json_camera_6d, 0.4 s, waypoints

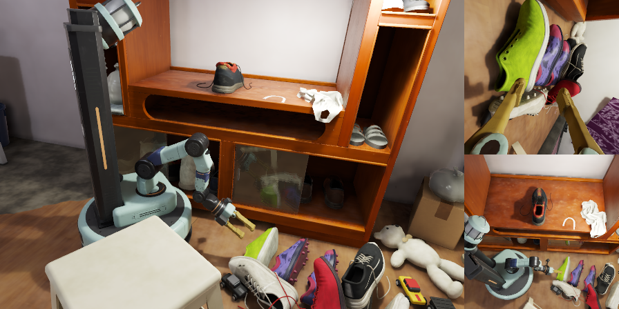R 52 294 1122, 77 64 7, 53 -57 -63, 57. Camera 907, 6 -90 -43
{"arm": {"position": [0.052, 0.294, 1.122], "rotation": [0.361, -0.516, 0.777, 0.532, -0.571, -0.626], "gripper": 0.057}}

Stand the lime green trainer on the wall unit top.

{"arm": {"position": [0.050, 0.376, 1.155], "rotation": [0.362, -0.501, 0.786, 0.502, -0.606, -0.617], "gripper": 0.057}}
